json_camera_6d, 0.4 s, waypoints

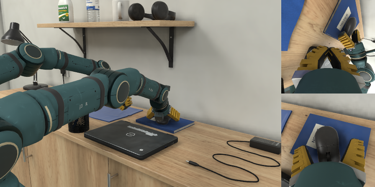R 99 103 1212, 19 55 81, 96 6 -27, 83. L -63 53 1224, 59 80 -9, 73 -58 -36, 0. Camera 410, 0 -97 -23
{"right": {"position": [0.099, 0.103, 1.212], "rotation": [0.196, -0.833, 0.517, 0.961, 0.059, -0.269], "gripper": 0.083}, "left": {"position": [-0.063, 0.053, 1.224], "rotation": [0.345, -0.146, 0.927, 0.732, -0.576, -0.364], "gripper": 0.000}}

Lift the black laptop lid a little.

{"right": {"position": [0.093, 0.072, 1.161], "rotation": [0.111, -0.847, 0.520, 0.985, 0.022, -0.173], "gripper": 0.087}, "left": {"position": [-0.063, 0.053, 1.224], "rotation": [0.345, -0.146, 0.927, 0.732, -0.576, -0.364], "gripper": 0.000}}
